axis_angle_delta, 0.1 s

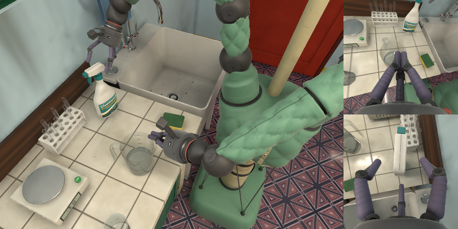R 216 -658 246, 60 -13 -79, 26 -90 35, 90. L 427 -326 251, -26 -84 -47, -84 -5 55, 2. Camera 776 -122 865, -57 -24 -78, -40 92 1

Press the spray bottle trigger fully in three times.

right position: 1.0 0.0 -0.6; rotation: -0.49 0.18 -0.85 9.2
left position: 0.0 0.0 0.0; gripper: 0.0
